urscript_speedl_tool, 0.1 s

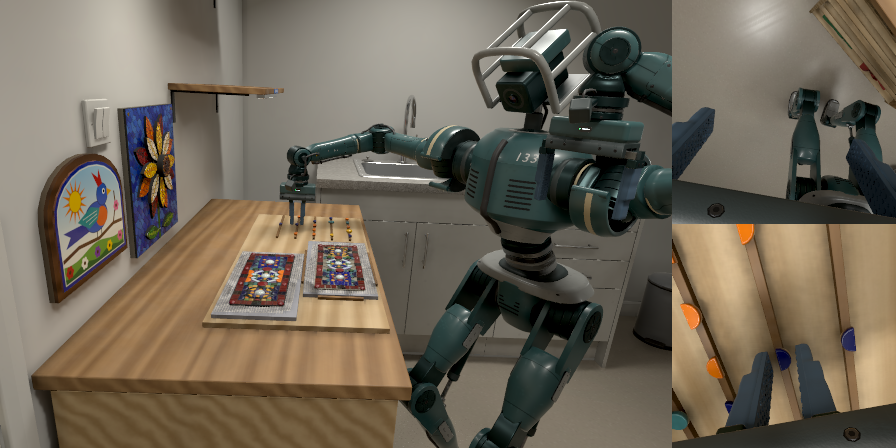R -104 416 1374, 0 100 0, -100 0 -2, 21. L 372 142 647, 0 100 0, -55 0 84, 110. Base. Camera 449, 2 29 96, 100 -5 0

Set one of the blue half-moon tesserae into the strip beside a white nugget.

speedl(in_tool([0.000, 0.000, 0.000, 0.00, 0.00, 0.00]), a=5) # right
rq_move(255) # right
speedl(in_tool([0.000, 0.000, 0.000, 0.00, 0.00, 0.00]), a=5) # left
rq_move(0) # left
set_base([0.000, 0.000, 0.00])
